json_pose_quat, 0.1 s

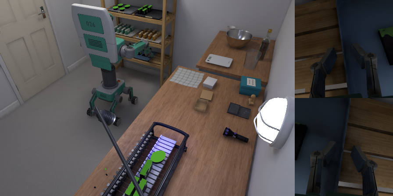R 781 -200 440, 77 -3 -64, -3 -100 0, 31. L 792 159 440, 77 -2 -64, -3 -100 0, 31. Base. Camera -1684 -1337 1925, 69 34 -64, 44 -90 -1
{"right": {"position": [0.781, -0.200, 0.440], "rotation": [0.008, 0.906, -0.014, 0.424], "gripper": 0.031}, "left": {"position": [0.792, 0.159, 0.440], "rotation": [0.005, 0.906, -0.013, 0.424], "gripper": 0.031}, "base": [0.000, 0.000, 0.000]}

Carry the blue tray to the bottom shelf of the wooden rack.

{"right": {"position": [0.779, -0.199, 0.440], "rotation": [0.007, 0.906, -0.013, 0.422]}, "left": {"position": [0.789, 0.159, 0.441], "rotation": [0.006, 0.906, -0.013, 0.423]}}
